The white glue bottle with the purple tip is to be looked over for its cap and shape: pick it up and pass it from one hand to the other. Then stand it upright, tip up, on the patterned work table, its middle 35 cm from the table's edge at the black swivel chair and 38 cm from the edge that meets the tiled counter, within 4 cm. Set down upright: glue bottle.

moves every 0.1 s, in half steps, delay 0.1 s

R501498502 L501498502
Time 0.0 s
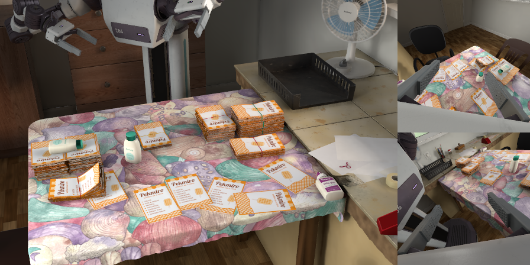C530 R393670703585542469465503407104e306673772 L483631618468545417415526546104e559604706

L511502494500498500500
L527508481499492503495
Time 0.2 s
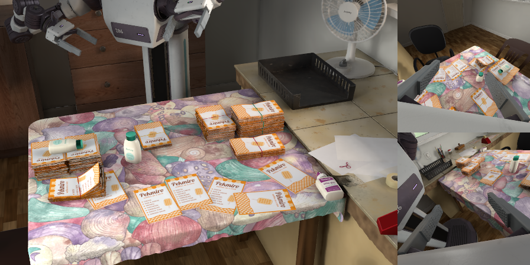C530 R393670703585542469465503407104e306673771 L483631618468545417415526546104e559604705

L551516460500486506500
R501500502 L574526441501480508496
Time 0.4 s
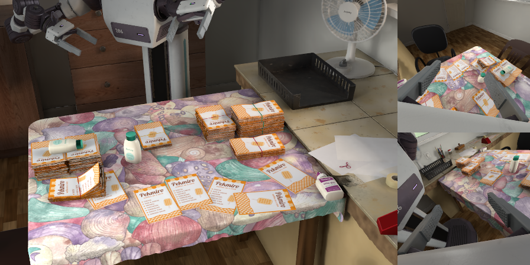C530 R393670703585542469465503407104e306673771 L486633615470545416413525543099e560606705

L588532431499476509500
L593532428499476509496
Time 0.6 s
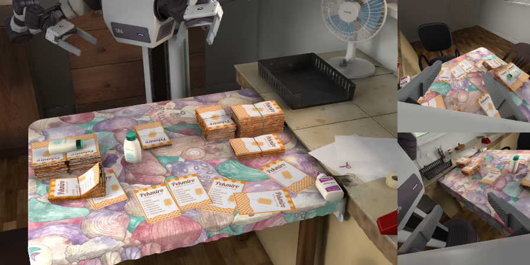C530 R393670703585542469465503407104e306673771 L494635608475544414410522537095e562611703

L593532429499476509500
L595532429499474509497
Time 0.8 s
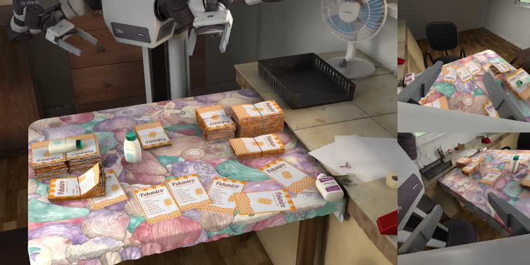C530 R393670703585542469465503407104e306673771 L503639601481544412406519530091e563617702

L595532429499474509500
L595532429499474509497
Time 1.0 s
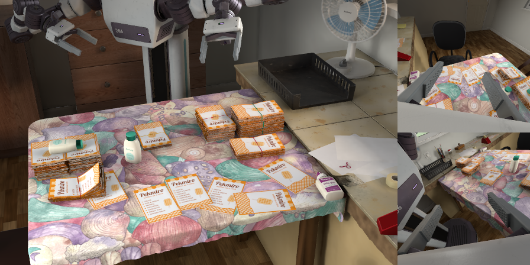C530 R393670703585542469465503407104e306673771 L513642593487543411404516522088e564620702

L594534431499474509500
L595536435499476509497
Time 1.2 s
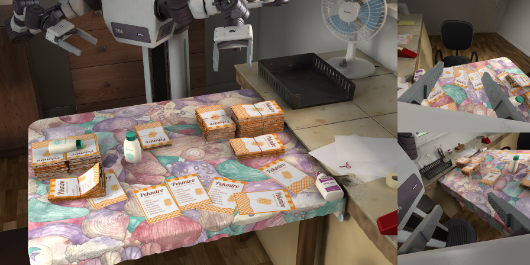C530 R393670703585542469465503407104e306673771 L522646586493543410402512513085e564621700

L596536437499478509500
L597536439498478507497
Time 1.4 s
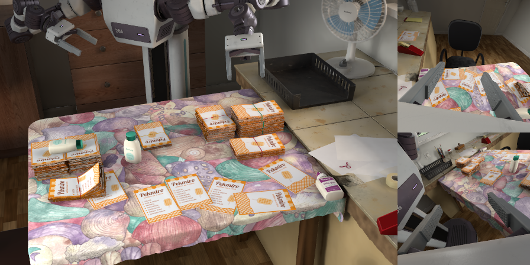C530 R393670703585542469465503407104e306673771 L532650579499543410401509506082e563623698

L596540443498480507500
L598542447498480507500
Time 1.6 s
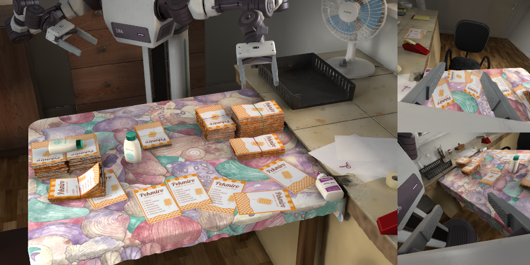C530 R393670703585542469465503407104e306673771 L541654573504543410400507498079e563625696

L599544451498482505497
L599546455498486505495
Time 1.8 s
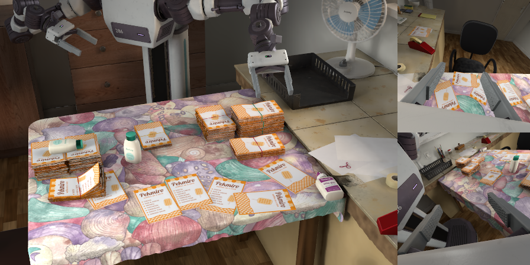C530 R393670703585542469465503407104e306673772 L551659567509543410400504492078e562627693

L601550461500488504500
L601552467499490503500
